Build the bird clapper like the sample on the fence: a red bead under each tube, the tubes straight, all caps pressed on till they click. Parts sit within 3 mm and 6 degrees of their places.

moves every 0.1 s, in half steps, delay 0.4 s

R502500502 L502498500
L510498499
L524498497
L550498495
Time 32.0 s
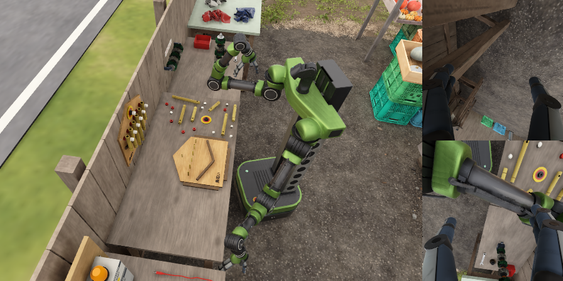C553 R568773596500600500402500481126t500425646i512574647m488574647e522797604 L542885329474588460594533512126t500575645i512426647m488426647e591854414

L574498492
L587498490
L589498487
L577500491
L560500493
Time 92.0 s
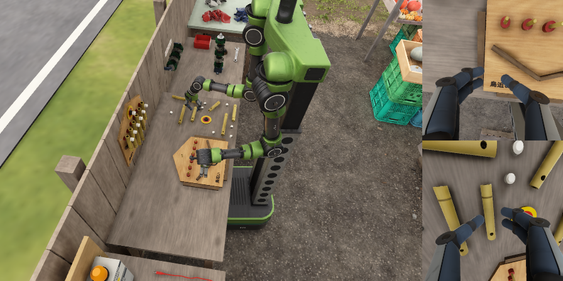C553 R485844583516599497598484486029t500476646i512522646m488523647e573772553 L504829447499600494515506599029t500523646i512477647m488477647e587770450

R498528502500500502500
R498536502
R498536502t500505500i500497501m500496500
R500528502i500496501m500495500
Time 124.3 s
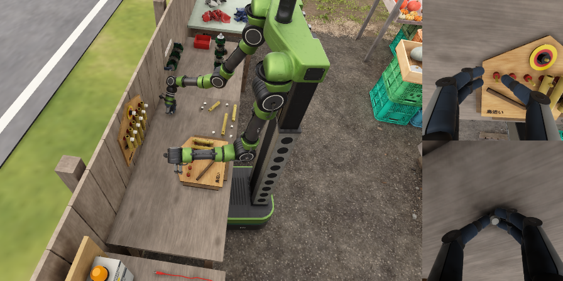C553 R443853582500600500541500591007t500488643i512512645m488514646e525763571 L469829452500600500516500599029t500524645i512477647m488477646e553772445

R567416404
R585450377502500498500
R594476363504500497500
R597492359t500512495i500489496m500487495
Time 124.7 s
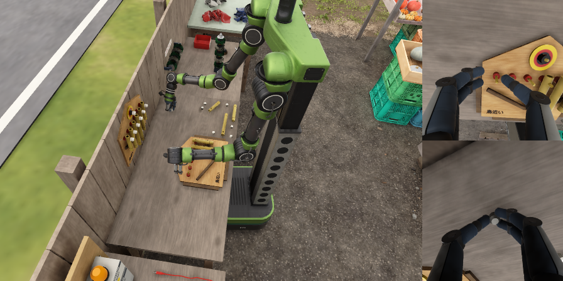C553 R444843581500600500541500591008t500488643i512512646m488513646e531766568 L469829452500600500516500599029t500524645i512477647m488477646e553772445

R599498359504500497500i500490496m500488495
R599498359
R599498361502500498500t500511495
R597498361502500498500
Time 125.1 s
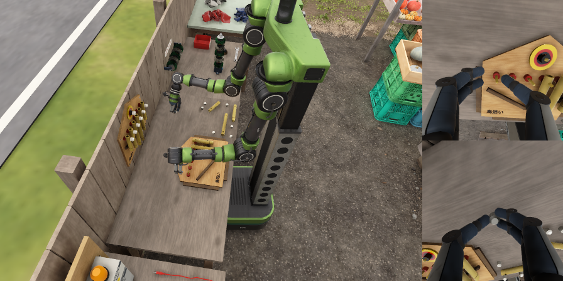C553 R455832564500600502541498591008t500488644i512512645m488513646e547771560 L470829452500600500516500599029t500524645i512477647m488477646e553772445

R596502363502500498500
R585510377
R574520396
R552528428500500500500
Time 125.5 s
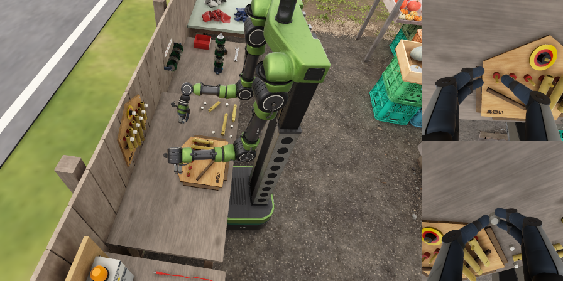C553 R471832541501600504541496591008t500488644i512512646m488513646e564772556 L469829452500600500516500599029t500524645i512477647m488477646e553772444

R532532457
R515526480
hold
hold
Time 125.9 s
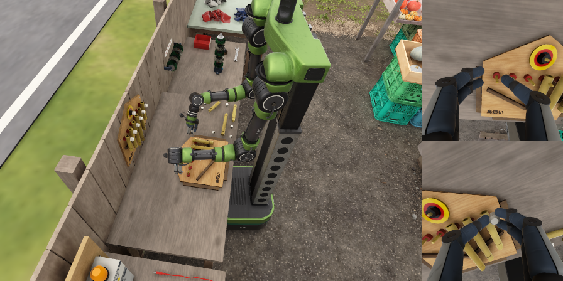C553 R485833521502600506541494591008t500488644i512512646m488513646e573772559 L470829452500600500516500599029t500524645i512477647m488477646e553772444

hold
hold
R500504502
R501508504
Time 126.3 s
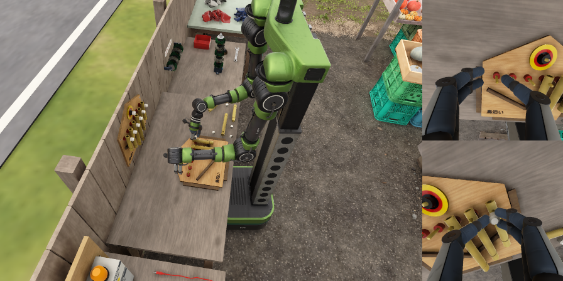C553 R489838515502600506541493591008t500488644i512512646m488513646e574772561 L469829452500600500516500599029t500524645i512477647m488477646e553772444

R501510504
R500510502
R502512502
R502512500t500509496i500492497m500491496
R502510500t500503499i500497499m500497499
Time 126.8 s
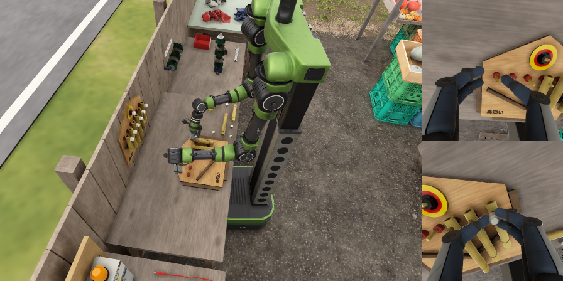C553 R489839515502600506541494591008t500488644i512512646m488513646e574772561 L470829452500600500516500599029t500524645i512477647m488477646e553772444

R502506500t500499500i500501500m500501500
Rt500498500i500502500m500502500
R502500502t500497500i500503500m500503500
R502494502t500497500i500503500m500503500
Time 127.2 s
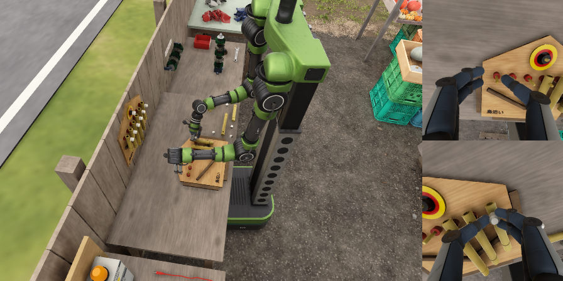C553 R489841515502600506541494591008t500487644i512512646m488513646e574772560 L469829452500600500516500599029t500524645i512477647m488477646e553772444

R502486502i500503500m500503500
R502474502492500503500t500498500i500503500
R505468503486500504500t500501502i500497501m500497501
R505472503i500497501
R502482502492500503500t500502501m500496500
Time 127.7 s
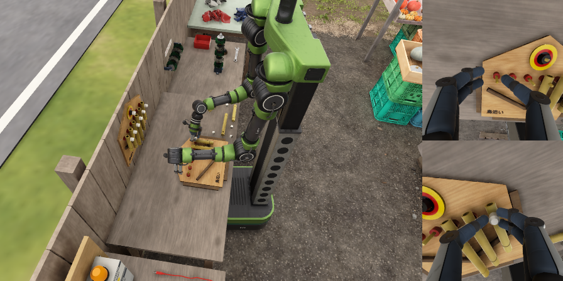C553 R489841516502600506541494591015t500484644i512515646m488517646e574772560 L469829452500600500516500599029t500524645i512477647m488477646e553772444

Rt500505500i500495500m500494500
R502498500t500506500i500495500m500494500
R502502500i500495500m500495500
R502506502t500505500i500494500m500494500
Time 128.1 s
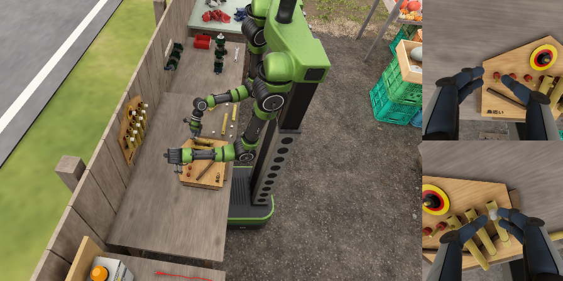C553 R489837516501600501541499591015t500483645i512515647m488516647e577771561 L469829452500600500516500599029t500524645i512477647m488477646e553772444

R502510502t500506500i500494500m500494500
R502514502t500502499i500499499m500498499
R502518500t500507497i500494498m500494498
R502524500t500515492i500488494m500487494 L503498504
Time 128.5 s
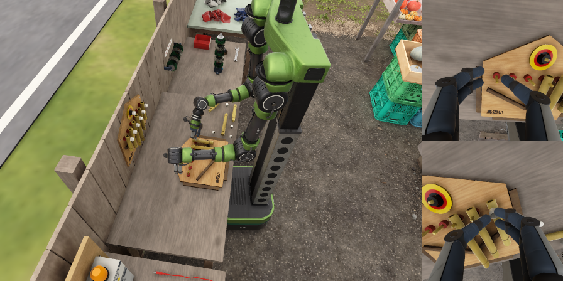C553 R489836516500600499541500591004t500489646i512510647m488510647e577771561 L469829452500600500516500599029t500524645i512477647m488477646e553772444

R502524500t500520489i500483492m500483492 L510500515500502500500
R502520500t500517491i500485493m500485493 L519502534500508500500
R502508500t500510495i500492496m500491496 L538504565500516500500
R502496502t500502499i500498499m500498499 L554504595500526500500
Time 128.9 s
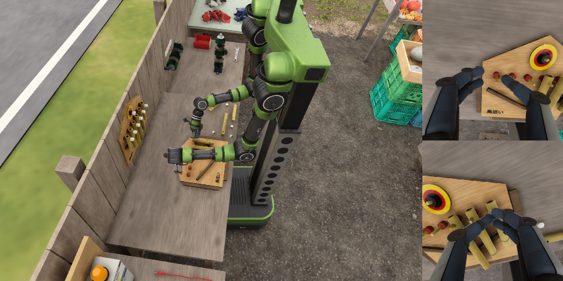C553 R489837516500600499541501591000t500493645i512507646m488507646e577771561 L470829452500600500516500599029t500524645i512477647m488477646e553772444

R510482513500504498500t500487501i500512500m500512500 L570504619500536500500
R518470530502508500500t500482501i500515500m500514500 L578502632500544500500
R528466571502518500500t500482501i500516501m500516501 L584502637502550500500
R536472610504526499500t500491500 L587502641502554500500
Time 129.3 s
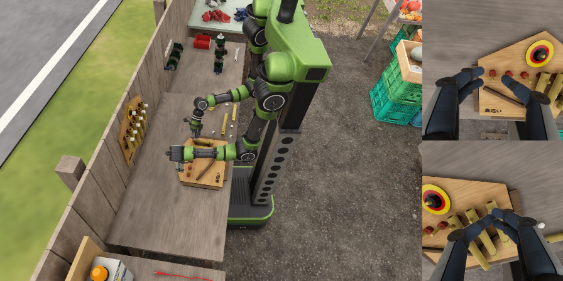C553 R489837516500600500541501591000t500493645i512507646m488507646e577771561 L472829457499600500519500598029t500524645i512477647m488477646e555772445

R535484643506534497500i500504500m500504500 L587504641502558500500
R529492660511538492500i500501500 L585504641502562500500
R520498665522542483500 L583506640502562498500
R516500665533542473500 L581504640502562498500
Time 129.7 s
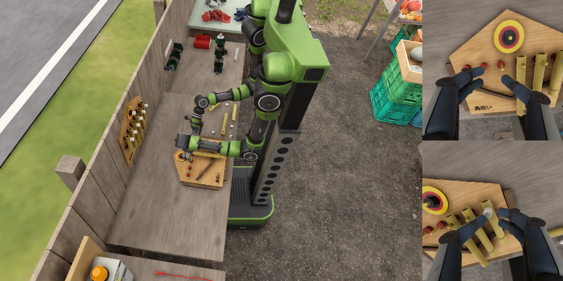C553 R491834520500600500544500590023t500479645i512519646m488519646e581771562 L483830477499600499540501592029t500524645i512477647m488477646e562773446

R512500666536546467500 L581504640502560498500
R510500670534548467500 L583508640502558500500
R515498674519550479500 L582516638502554500500
R521498675507552495500 L579528632502548500500
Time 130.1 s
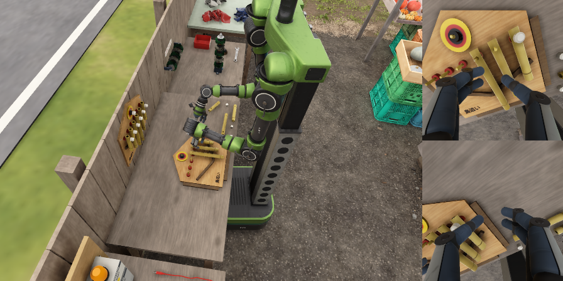C553 R496832544504600504561494579030t500476645i512523646m488523646e590769556 L497831499499600500568501574029t500524645i512477647m488477646e562772447

R533498675496556513500 L566546610502540498500
R545498671491560523500 L552558583502530498500
R566498662493562525500 L532560552502520498500
R589498645497564519500 L518552526502512500500
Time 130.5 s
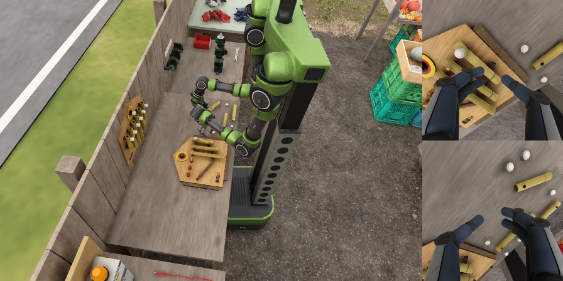C553 R497832571524596516576471558030t500475645i512523646m488523646e582771552 L510832522499600500588501548029t500524645i512477647m488477646e557772453

R620502606501560508500 L507532509
R644508560502554500500 L504516501
R657516508503544495500 L502504500
R659524467503536495500
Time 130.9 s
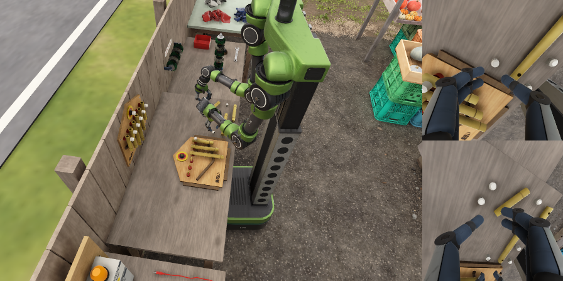C553 R504832598519598505593481532030t500475645i512523646m488523646e576771546 L519840537500600500595500530029t500524645i512477647m488477646e552770463

R652532434503526495500
R641538413501520496500
R620540408501514496500
R599540413499510496500
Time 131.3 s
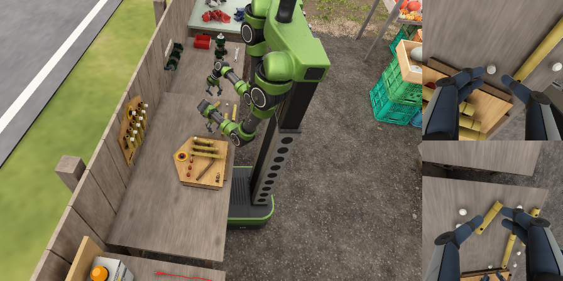C553 R524834612516599499599484502030t500475645i512523646m488523646e574770537 L519845539500600500596500528029t500524645i512477647m488477646e551770465

R573536431499508496500
R549530449
R528518470
hold
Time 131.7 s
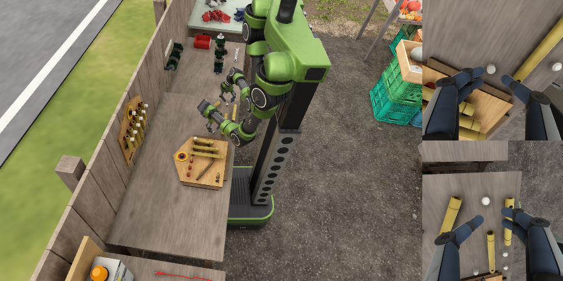C553 R545838602517599498598483490030t500475645i512523646m488523646e572764517 L520845539500600500596500528029t500524645i512477647m488477646e551770465

hold
hold
hold
hold
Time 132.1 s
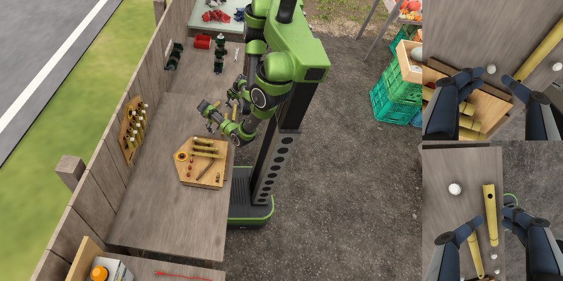C553 R557844591518598497597481486030t500475645i512523646m488523646e564759508 L519845538500600501596500528029t500524645i512477647m488477646e551770465

L500516502
L501532504498502500500
L501542504
L502540502t500497500i500504500m500503500
L502532500t500490500i500510500m500511500
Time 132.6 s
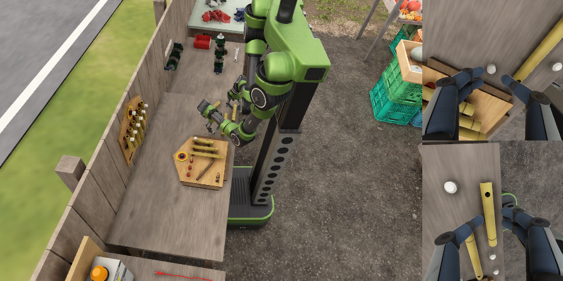C553 R557845590519598497597481486030t500475645i512523646m488523646e563759508 L520845538500600500596500528029t500524645i512477647m488477646e551770465

L502520500t500496499i500504499m500504499
Lt500499500i500502500m500501500
L502504498t500497500i500504500m500504500
Lt500497501m500503501
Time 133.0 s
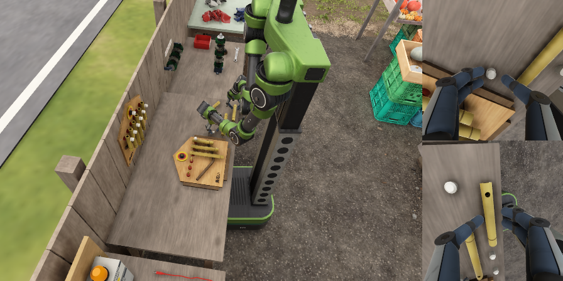C553 R557845590519598497597481486030t500475645i512523646m488523646e563759508 L519850539500600499596500527028t500523645i512478647m488477646e550769467

Lm500504500
Lt500499500
Lt500492496i500507497m500506497
Lt500485493i500511495m500511495
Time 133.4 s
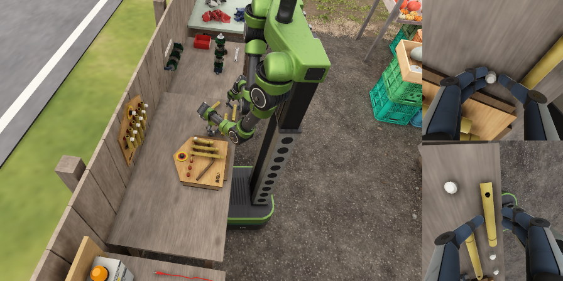C553 R557845590519598497597481486030t500475645i512523646m488523646e563759508 L519853539500600500596500527018t500518645i512484646m488482646e549769468

L502496500i500511495m500511496
L502480500t500487494i500512495
L500458498t500486494i500513495m500511496
L495424493500494500500
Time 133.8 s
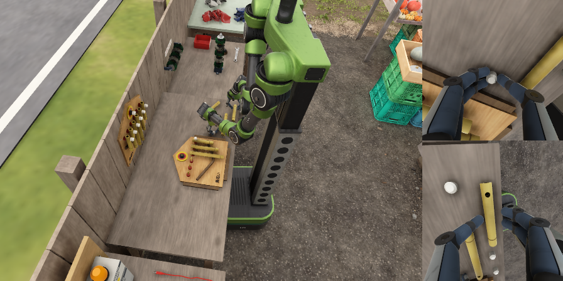C553 R557845590519598497597481486030t500475645i512523646m488523646e563759508 L519853539500600500596500527011t500515645i512487646m488486646e549769468

L483398480500488502500
L459398453500472502500t500487495
L437414424499456504500
L418446405497440505500
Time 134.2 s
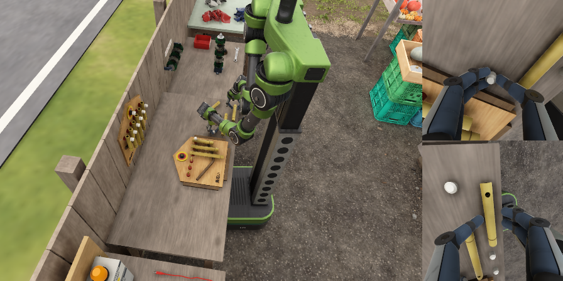C553 R557845590519598497597481486030t500475645i512523646m488523646e563759508 L519851539500600500596500527008t500513643i512488646m488487646e550769467

L408472394497432505500
L404490391495430505500
L404500391495434505500t500489495i500512495m500510496
R502500500 L413510401495444505500i500510495
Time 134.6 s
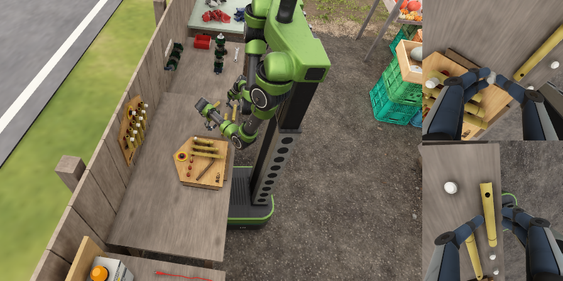C553 R557845590519598496597481486030t500475645i512523646m488523646e563759508 L514836534499600500592501539008t500513644i512488646m488487646e553771460

L425520416497456505500i500509496
L447528441496472503500
L469532464498486502500
L486524484
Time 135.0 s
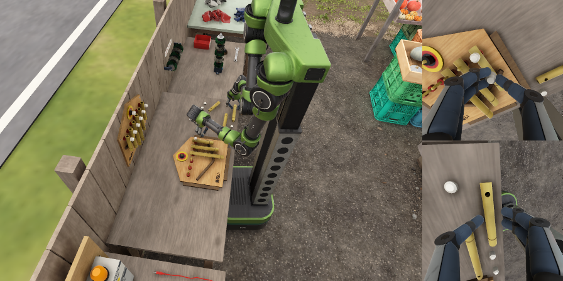C553 R557845590519598497597481486030t500475645i512523646m488523646e563759508 L499832516498600497572504570007t500513644i512489646m488487646e555772453

L497514494
hold
hold
hold
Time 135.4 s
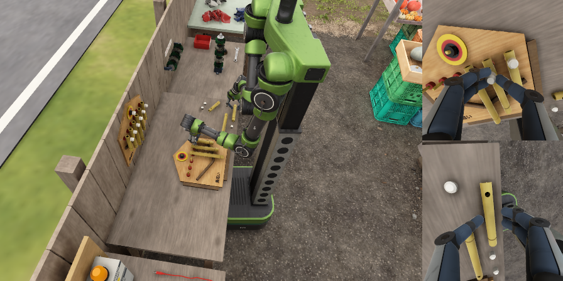C553 R557845590519598497597481486030t500475645i512523646m488523646e563759508 L488836505497600495556506582007t500513644i512489645m488487646e555772451

R502514502503500504500 L502502502
R500526502503500508500 L500504502
R500536502 L500508502
R500536502503500506500t500504500i500496500m500496500 L500510502
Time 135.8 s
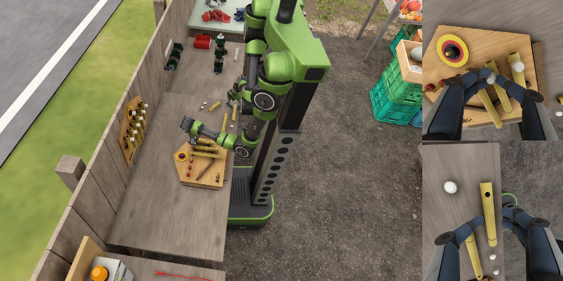C553 R557845590519598497597481486030t500475645i512523646m488523646e563759508 L488838504497600495556506583007t500513644i512489645m488487646e555772451

R500528500t500505500i500495500m500495500 L502512502
R502520500 L502512500t500492497i500507498m500509497
Rt500505500i500495500m500496500 L502510500t500497499i500502499m500503499
R502504500t500503499i500498499m500498499 L502508500t500501500i500498500m500499500
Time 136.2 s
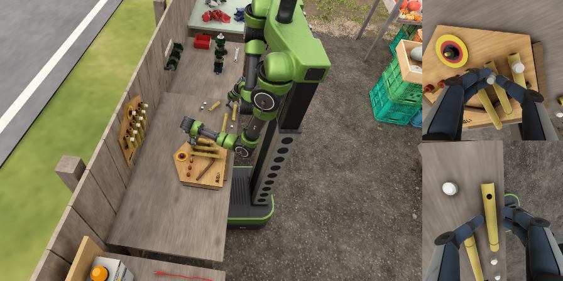C553 R557849590516599498598484486030t500476645i512523646m488523646e561760509 L488839505497600495556506583007t500513644i512489645m488487646e555772451

Rt500509497i500493498m500493498 L502502500t500502500i500496500m500499499
Rt500513494i500490496m500489496 Lt500503500i500495501m500498500
Rt500513495 L504494499t500503500m500498500
R502498500i500490497 L502486500t500503500i500497500m500498500
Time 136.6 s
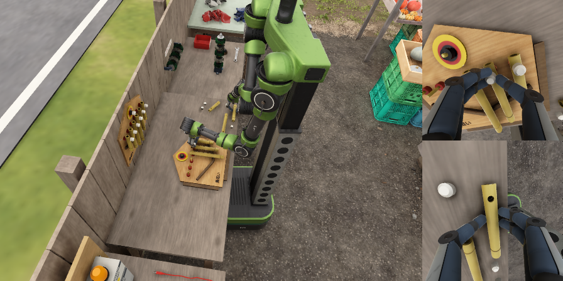C553 R557852591515599498598485486019t500481645i512518647m488518647e560760510 L488841505497600495556506582008t500513644i512490645m488485646e554772451

R502486500499500494500i500489496m500489496 L502474498506500497500t500501500
R497470505499500490500 L501468496509500495500t500499502i500502501m500504501
R475442526499500494500 L501472496509500493500m500504500
R452420547500498500500 Lt500498501m500505500
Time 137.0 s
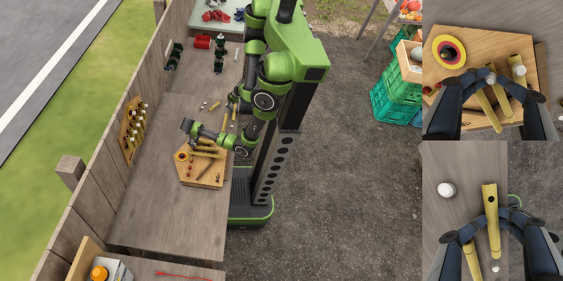C553 R557852591515599498598485486016t500483644i512517646m488517646e561760510 L488841505497600495556506582015t500516644i512486646m488483646e554772451

R428418563499494494500 L502492500504500497500t500496500i500505500m500506500
R415430567496492484500 Lt500495500i500505500
R398446563496488474500 L500500500t500495500i500505500m500505500
R377458556495484468500 L500502500t500495500i500505500m500506500
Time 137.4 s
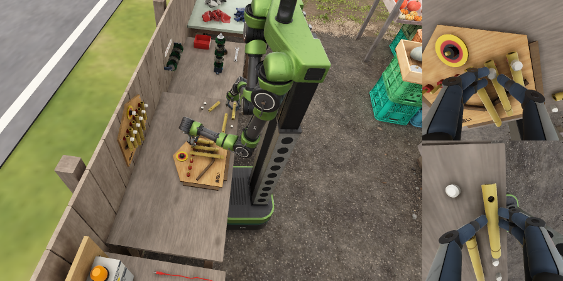C553 R555847592519598498597481486016t500483644i512516646m488517646e565760509 L488837504499600499556501583013t500516646i512486647m488485647e555772451

R356468537497476468500 L500506500t500495500i500505500m500506500
R342478500499466482500 L502510500t500495500
R346488455501456496500 L502514500t500496499i500503499m500503499
R366494408500448502500 L502520498t500490495i500509496m500509496
